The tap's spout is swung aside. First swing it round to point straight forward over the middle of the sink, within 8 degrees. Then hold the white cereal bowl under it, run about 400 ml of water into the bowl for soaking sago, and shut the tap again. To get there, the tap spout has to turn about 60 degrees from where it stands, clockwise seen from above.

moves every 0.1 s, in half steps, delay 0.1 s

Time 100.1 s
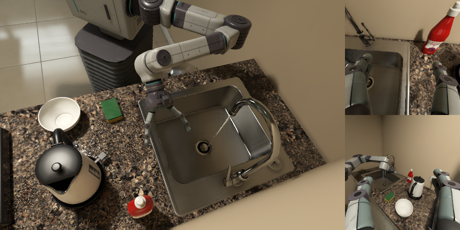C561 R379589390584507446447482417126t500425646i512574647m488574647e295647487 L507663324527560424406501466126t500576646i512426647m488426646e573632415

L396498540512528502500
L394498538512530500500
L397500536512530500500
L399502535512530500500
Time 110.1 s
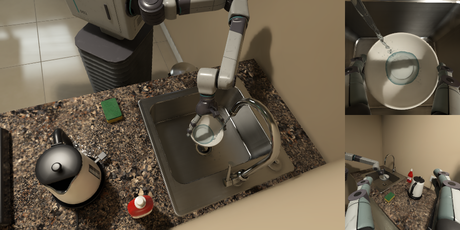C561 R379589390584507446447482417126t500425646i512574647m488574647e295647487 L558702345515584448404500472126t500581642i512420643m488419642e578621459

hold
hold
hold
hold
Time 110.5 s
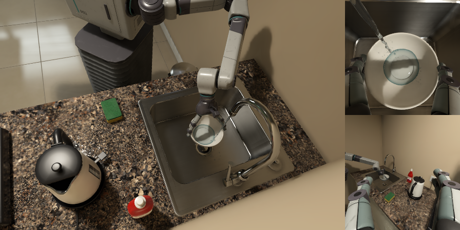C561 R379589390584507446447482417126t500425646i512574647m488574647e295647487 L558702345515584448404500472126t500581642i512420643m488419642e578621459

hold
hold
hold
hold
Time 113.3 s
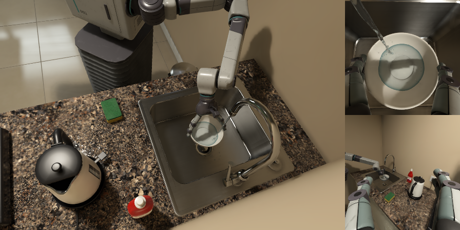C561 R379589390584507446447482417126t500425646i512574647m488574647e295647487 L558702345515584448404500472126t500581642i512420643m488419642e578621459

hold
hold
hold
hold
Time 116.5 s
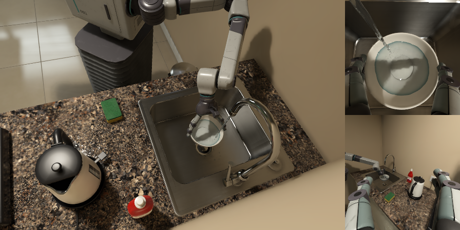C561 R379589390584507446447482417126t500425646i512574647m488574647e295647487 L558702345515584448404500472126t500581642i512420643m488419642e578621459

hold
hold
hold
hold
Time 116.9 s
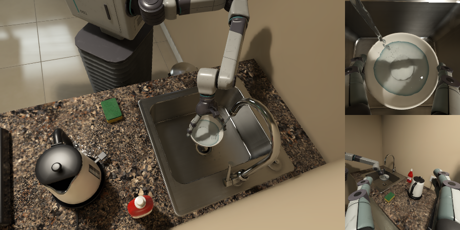C561 R379589390584507446447482417126t500425646i512574647m488574647e295647487 L558702345515584448404500472126t500581642i512420643m488419642e578621459

hold
hold
hold
hold
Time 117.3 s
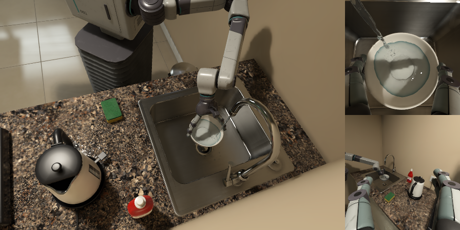C561 R379589390584507446447482417126t500425646i512574647m488574647e295647487 L558702345515584448404500472126t500581642i512420643m488419642e578621459

hold
hold
hold
hold
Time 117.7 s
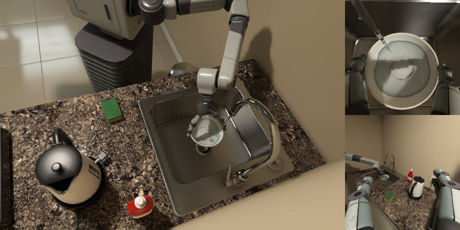C561 R379589390584507446447482417126t500425646i512574647m488574647e295647487 L558702345515584448404500472126t500581642i512420643m488419642e578621459

hold
hold
hold
hold
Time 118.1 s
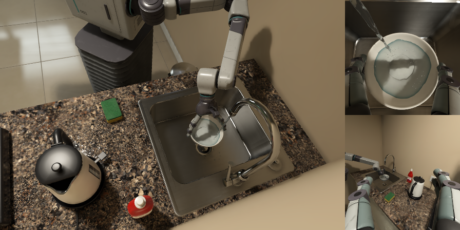C561 R379589390584507446447482417126t500425646i512574647m488574647e295647487 L558702345515584448404500472126t500581642i512420643m488419642e578621459

hold
hold
hold
hold
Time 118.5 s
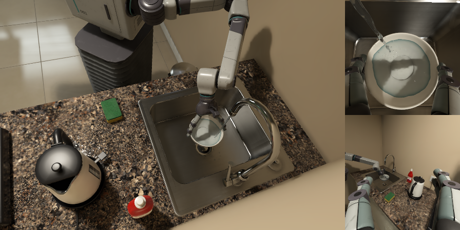C561 R379589390584507446447482417126t500425646i512574647m488574647e295647487 L558702345515584448404500472126t500581642i512420643m488419642e578621459

hold
hold
hold
hold
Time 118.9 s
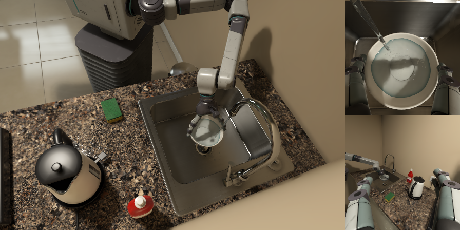C561 R379589390584507446447482417126t500425646i512574647m488574647e295647487 L558702345515584448404500472126t500581642i512420643m488419642e578621459

hold
hold
hold
hold
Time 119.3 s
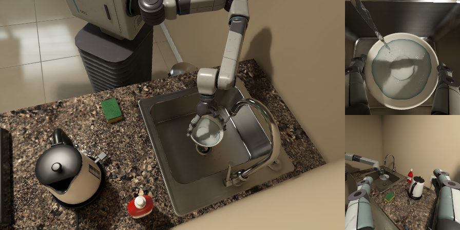C561 R379589390584507446447482417126t500425646i512574647m488574647e295647487 L558702345515584448404500472126t500581642i512420643m488419642e578621459

L488490508
L479486512498502500500
L463480519498504500500
L451476523500506500500
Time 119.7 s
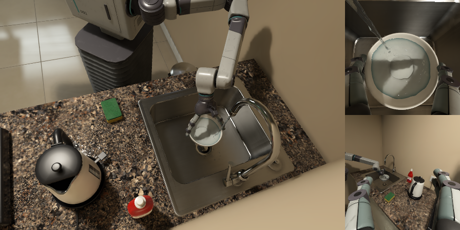C561 R379589390584507446447482417126t500425646i512574647m488574647e295647487 L556702346515584447404500473126t500581642i512420643m488419642e577620460

L434470525500508500500e499502504
L424464523500510500500e500506500
L421458519500510500500e502506490
L416456512500512500500i500521507m500523508e504504478
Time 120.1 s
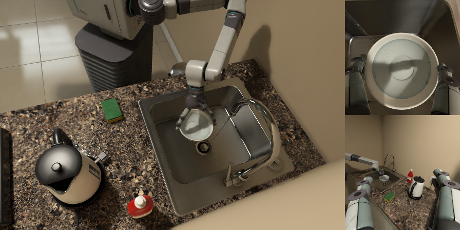C561 R379589390584507446447482417126t500425646i512574647m488574647e295647487 L542697350512584447402500479126t500581642i512420643m488419642e577620461

L420452502500514500500e504506468
L419450496500516500500e504510458
L423448488500518500500e506514452
L423448486500518502500
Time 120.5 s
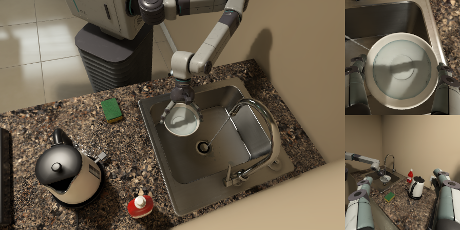C561 R379589390584507446447482417126t500425646i512574647m488574647e295647487 L526688349507584446401500489126t500581642i512420643m488419642e578622453

L423452486500516502500
L421456488500516500500
L417462487500516500500
L415468489500516500500
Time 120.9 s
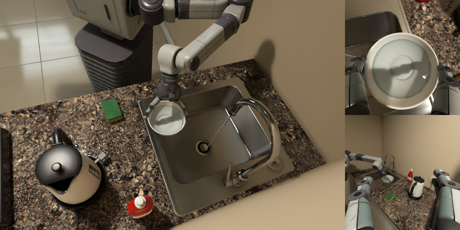C561 R379589390584507446447482417126t500425646i512574647m488574647e295647487 L510680346500584446400500501126t500581642i512420643m488419642e579625440

L414474493500514500500
L411478494500514500500
L411482494500512500500
L409486496500512500500
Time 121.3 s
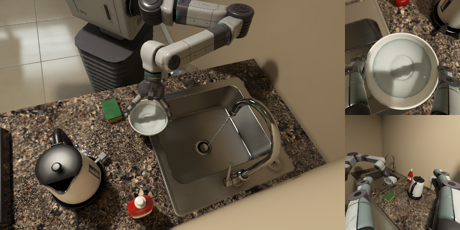C561 R379589390584507445447482417126t500425646i512574647m488574647e295647487 L492676343494584446401500511126t500581642i512420643m488419642e575629421

L409490498498512500500
L409490498498514502500
L411490498500514502500
L410488500500514500500
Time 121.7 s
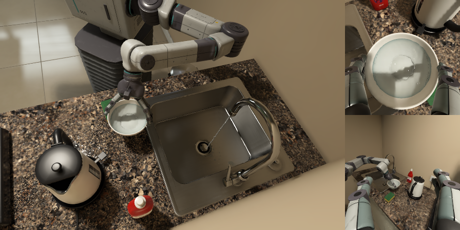C561 R379589390584507445447482417126t500425646i512574647m488574647e295647487 L473675342489584447402500520126t500581642i512420643m488419642e566636402

L411490504500514500500e441524421
L411490506498514500500e437520426
L411490508498516500500e434518432
L408492510500516500500e430520433
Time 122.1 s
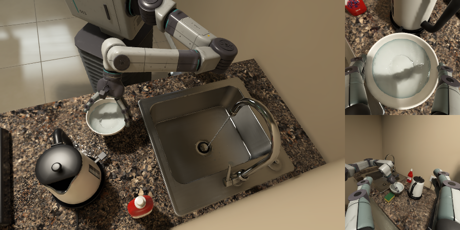C561 R379589390584507446447482417126t500425646i512574647m488574647e295646487 L455675342484584448404500529126t500581642i512420643m488419642e554641387

L412492513500516502500
L414492513500516502500
L411490517500518500500
L412492519500520500500
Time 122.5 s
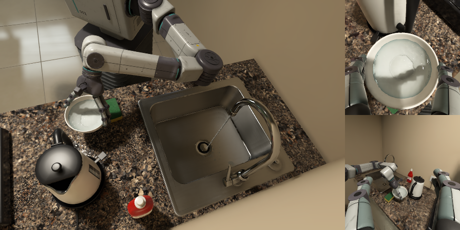C561 R378589390584507446447482417126t500425646i512574647m488574647e295647487 L436675344478584450408499540126t500581642i512420643m488419642e539644376

L416496520498518500500
L419500518498518502500
L432512515500514502500
L449524512500512502500
